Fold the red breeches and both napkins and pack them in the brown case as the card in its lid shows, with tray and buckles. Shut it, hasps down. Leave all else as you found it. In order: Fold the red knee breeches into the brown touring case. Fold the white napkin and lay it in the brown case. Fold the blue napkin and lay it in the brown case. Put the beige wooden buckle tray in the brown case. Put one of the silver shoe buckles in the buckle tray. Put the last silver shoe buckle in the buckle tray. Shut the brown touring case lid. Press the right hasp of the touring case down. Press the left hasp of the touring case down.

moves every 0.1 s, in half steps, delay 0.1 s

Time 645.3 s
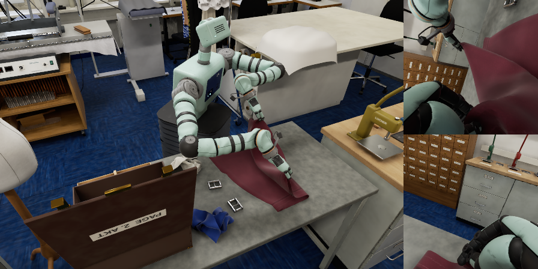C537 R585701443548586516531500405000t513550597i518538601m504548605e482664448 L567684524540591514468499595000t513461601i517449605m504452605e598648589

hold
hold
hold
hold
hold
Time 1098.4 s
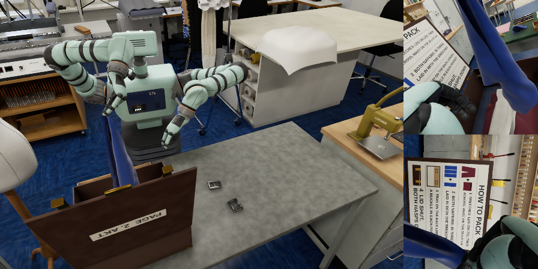C537 R425603416443571458559500419000t505544602i515524596m502548609e367582478 L465649436471595510541503591045t513489604i518432605m503432605e533614510

L500506502511478522500
L500508502512480522500
L498508502510480524500
L496508501506482525500
Ri499494495 L494508499502482527500
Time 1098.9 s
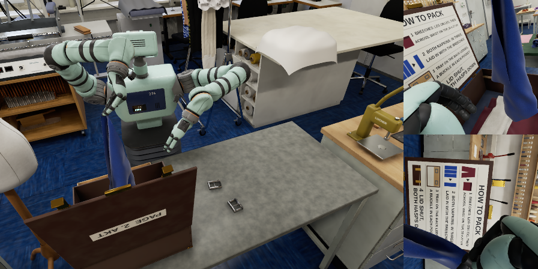C537 R425603416443571458559500419000t505544602i515524596m502548609e367583478 L465651436448585511521501598045t513489604i518432605m503432605e537616513

L490510496502482527500
L488510496501484529500
L485512493499484528500
L481512493500482526500
L479512490501482529500
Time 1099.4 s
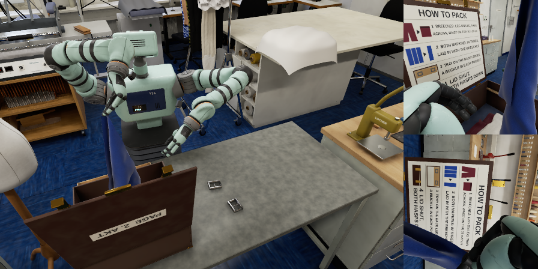C537 R425603416443571458559500419000t505544602i515523596m502548609e367583478 L461655433427568501504503600045t513489604i518432605m503432605e540620515

L475514490501482529500e482480487
L469514491501484529500e450432482
L473512493500486524500e416394478
L483506493501486520500e420416479
L489502494499488516500e452464482
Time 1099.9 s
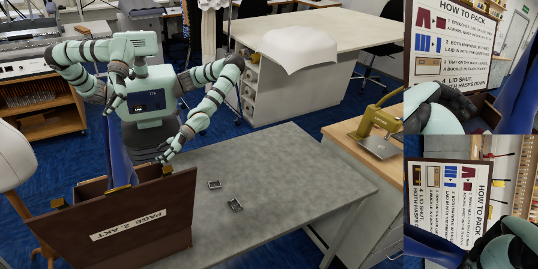C537 R425603416443571458559500419000t505544602i515523596m502548609e367582479 L454658430412547490489501599045t513489604i518432605m503432605e529607511

L493504495500492510500
L496502497
L500498500500498502500
hold
hold
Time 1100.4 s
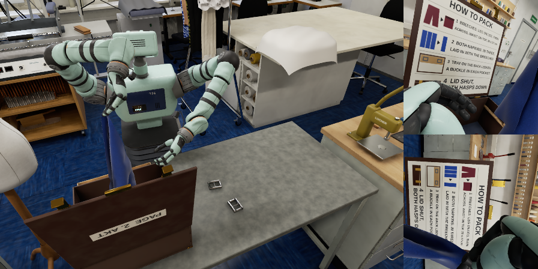C537 R425603416443571458559500419000t505544602i515523596m502548609e367583478 L453659428410540485484500599045t513489604i518432605m503432605e523602509

L495498503
hold
hold
hold
hold
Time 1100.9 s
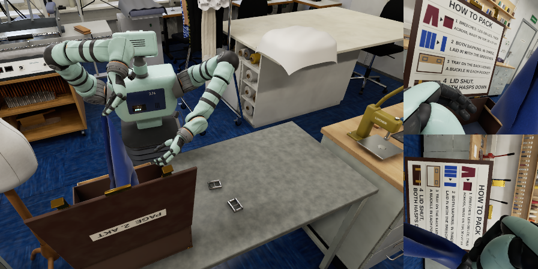C537 R425603416443571458559500419000t505544602i515523596m502548609e367582478 L453659428410541485484500599045t513489604i518432605m503432605e523602508

hold
hold
hold
hold
hold
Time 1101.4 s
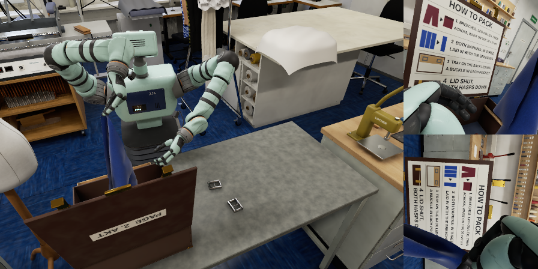C537 R425603416443571458559500419000t505544602i515523596m502548609e367582478 L453659428410541485484500599045t513489604i518432605m503432605e523602508

hold
hold
hold
hold
hold
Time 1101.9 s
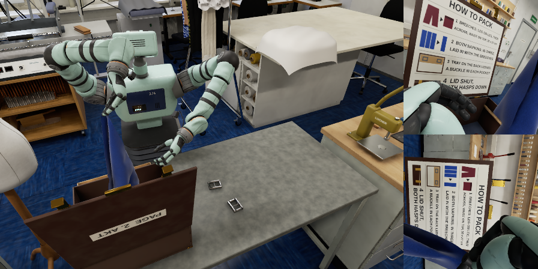C537 R425603416443571458559500419000t505544602i515523596m502548609e367582478 L453659428410541485484500599045t513489604i518432605m503432605e523602508

hold
hold
R498498502500502500500 L497496504500498500500
R498498502500504500500 L497496504498496502500
R497496504500508500500 L495494503497494504500
R497496504500512500500 L495494503499490504500
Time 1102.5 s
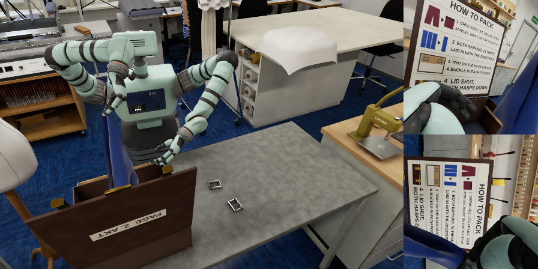C537 R425603416442571459558500418000t505544602i515523596m502548609e368582479 L453659428410540484482500598045t513489604i518432605m503432605e522601508

R499498504500516500500 L493496505499488504500e483488495
R497498504500518500500 L493496505497488504500
R499498504500516502500 L493494505497488504500e485492495
R497496504500516502500 L493494503497488504500
R497496504500518500500 L493494503497488504500e485496493
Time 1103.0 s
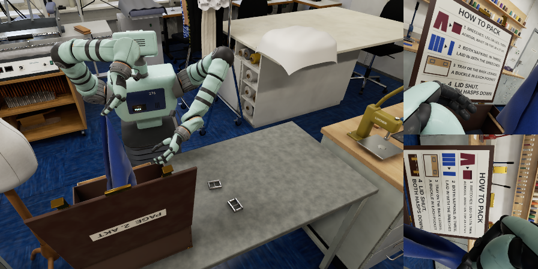C537 R424603416437571468546501411000t505544602i515523596m502548609e374581480 L452658429411536474472501596045t513489604i518432605m503432605e517597508

R497498504498518500500 L493494503497486506500
R497498504498518500500 L493494505497486506500
R495496503500518500500 L493494505497488504500
R495496503500518500500 L493494503497488504500
R498498502500516500500 L493494503497488504500
